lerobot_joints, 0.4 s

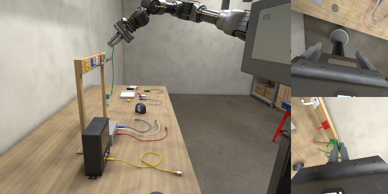R joints 118 53 -114 90 -49 -14 44, 716 -440 454, 76 -3 -65, 64 -16 75, 9. L joints 156 14 -101 120 -55 57 -152, 309 66 578, 0 0 -100, 0 -100 0, 110. Torso joints 852. Base. Camera 559 595 479, -3 -95 -30, -100 3 1
{"right_j1.pos": 117.8, "right_j2.pos": 53.3, "right_j3.pos": -114.1, "right_j4.pos": 89.6, "right_j5.pos": -49.2, "right_j6.pos": -14.1, "right_j7.pos": 44.0, "right_grip.pos": 9, "left_j1.pos": 155.8, "left_j2.pos": 14.5, "left_j3.pos": -100.8, "left_j4.pos": 120.0, "left_j5.pos": -54.8, "left_j6.pos": 57.0, "left_j7.pos": -151.7, "left_grip.pos": 100, "t1.pos": 851.7, "forward.pos": 0.0, "left.pos": 0.0, "turn_left.pos": 0.0}

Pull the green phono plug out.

{"right_j1.pos": 114.8, "right_j2.pos": 45.7, "right_j3.pos": -114.5, "right_j4.pos": 81.6, "right_j5.pos": -46.9, "right_j6.pos": -13.1, "right_j7.pos": 37.9, "right_grip.pos": 0, "left_j1.pos": 155.9, "left_j2.pos": 14.5, "left_j3.pos": -100.7, "left_j4.pos": 120.1, "left_j5.pos": -54.8, "left_j6.pos": 57.0, "left_j7.pos": -151.6, "left_grip.pos": 100, "t1.pos": 851.6, "forward.pos": 0.0, "left.pos": 0.0, "turn_left.pos": 0.0}
